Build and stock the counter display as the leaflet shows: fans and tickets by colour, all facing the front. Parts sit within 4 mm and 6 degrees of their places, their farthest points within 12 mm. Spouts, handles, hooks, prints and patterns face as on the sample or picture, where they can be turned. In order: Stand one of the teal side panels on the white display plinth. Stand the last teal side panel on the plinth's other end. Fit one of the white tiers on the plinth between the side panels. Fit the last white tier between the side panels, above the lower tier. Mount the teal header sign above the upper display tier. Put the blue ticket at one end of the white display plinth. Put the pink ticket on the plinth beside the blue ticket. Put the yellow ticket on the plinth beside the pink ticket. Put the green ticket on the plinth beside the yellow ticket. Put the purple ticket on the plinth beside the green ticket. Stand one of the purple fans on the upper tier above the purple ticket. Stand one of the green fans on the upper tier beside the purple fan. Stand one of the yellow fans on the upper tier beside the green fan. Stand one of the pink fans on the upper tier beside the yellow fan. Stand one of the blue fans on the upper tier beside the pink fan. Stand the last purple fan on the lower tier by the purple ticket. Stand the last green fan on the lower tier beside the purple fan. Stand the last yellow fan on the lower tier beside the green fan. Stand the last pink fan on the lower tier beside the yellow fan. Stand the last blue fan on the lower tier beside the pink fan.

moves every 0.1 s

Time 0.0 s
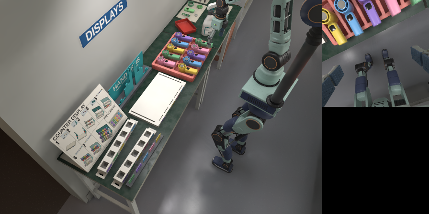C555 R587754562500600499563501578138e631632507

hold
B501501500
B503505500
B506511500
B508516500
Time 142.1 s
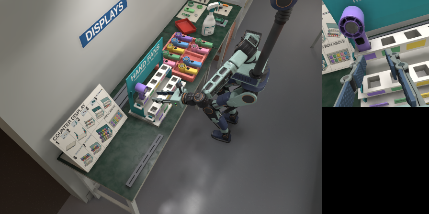C555 R498774466422547542548500588045e611708493

R539514539491500482500
R536514542491500482500
R531514545491500482500
R528513547491500481500
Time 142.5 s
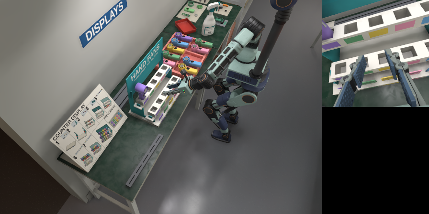C555 R512779481434567535547500588045e616686509

R525511550491501481500
R522510552491501481500
R519509552492500482500
R517508554491500482500
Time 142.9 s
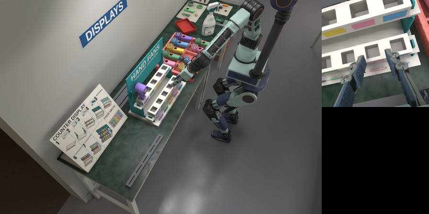C555 R524784506458588523546499589045e614673530

R514507555491500482500
R510506556492500482500
R507505556492500482500
R504505557491500481500
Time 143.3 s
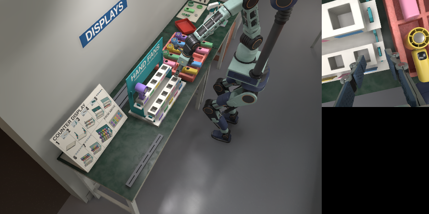C555 R530787529482598510546499589045e610669547

R501503558491500482500
R498503557491499482500
R495502557491499482500
R491502556492500482500
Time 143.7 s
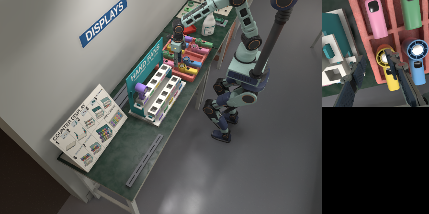C555 R529787554509600496545500589045e598674560

R487501554492500483500
R484500552492499483500
R481501548493499485500
R479502543494500487500
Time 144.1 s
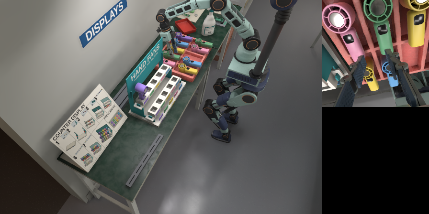C555 R521787576533593483544500590045e579690573

R483504530497500492500
R490507516499500497500
R496504505
hold
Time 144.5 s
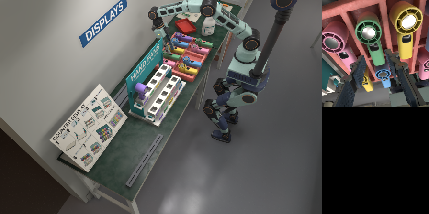C555 R516789585540589479544501590045e570702579

R499500500
hold
hold
hold
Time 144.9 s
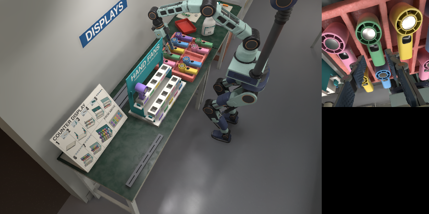C555 R516789585540590480544500590045e570702579

R502505499
R504511498
R508519497501500499500
R511524495
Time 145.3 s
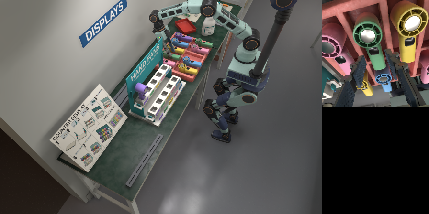C555 R519795584541589481544499590045e570702578

R510521496
R506513497
R503507499
hold
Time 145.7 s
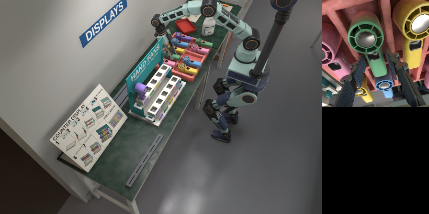C555 R521800583541589481544499590045e571702578

R500500500
R500499500500500500479
hold
R500500500
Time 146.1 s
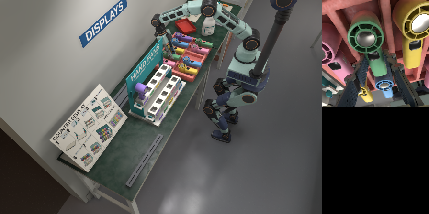C555 R521800583540589481544499590034e571701578

hold
hold
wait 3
R500494500
R500486500
